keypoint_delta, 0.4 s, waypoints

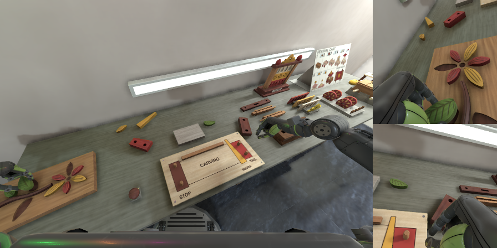R 336 462 339, -38 93 -2, -4 1 100, 0, tips 15 38 124, 16 56 126, 7 43 74, -10 40 66, -21 39 60. L -646 523 149, 20 98 -10, -56 3 -83, 17, tips 15 -25 124, 15 -68 125, 6 -45 62, -10 -43 56, -22 -42 51. Base. Head 0 49. Camera 1329, 0 75 66, 100 0 0

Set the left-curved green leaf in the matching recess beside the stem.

R500500500t500500501i499500501m500500501r500500500l500500500 L500502500509500512491501486t502482496i503517495m500501501r500501501l500501500 B500500500 E500500
